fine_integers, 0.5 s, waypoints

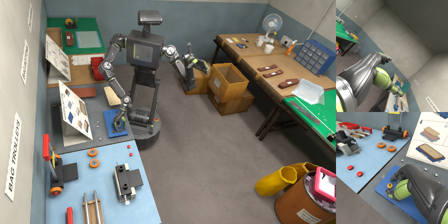R 646 -4 36, 40 41 -82, 70 -71 -1, 16, tips 15 24 125, 15 70 126, 6 42 72, -10 40 65, -22 40 57. L 472 440 591, 99 -12 8, -10 -97 -22, 96, tips 15 12 123, 21 -106 124, 4 -106 125, -13 -107 122, -28 -104 102. Base. Camera 1685 335 1332, -72 -1 -70, -16 98 15
64626,-417,3621,-25860,-10544,-8090,1642,1487,2427,12450,1482,6957,12586,644,4181,7180,-999,4050,6471,-2183,3962,5685,47183,44005,59066,-20491,3583,-22490,9600,1503,1196,12309,2112,-10564,12424,398,-10618,12530,-1256,-10691,12154,-2815,-10437,10222,0,0,0

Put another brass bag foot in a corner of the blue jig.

63486,-1828,6544,-25847,-10520,-8166,1627,1501,2347,12460,1488,7012,12590,652,4342,7376,-1008,4015,6543,-2086,3958,5867,47157,43941,59098,-20515,3576,-22484,9600,1501,1195,12310,2112,-10563,12425,397,-10616,12531,-1257,-10692,12153,-2816,-10436,10223,1,-3,0
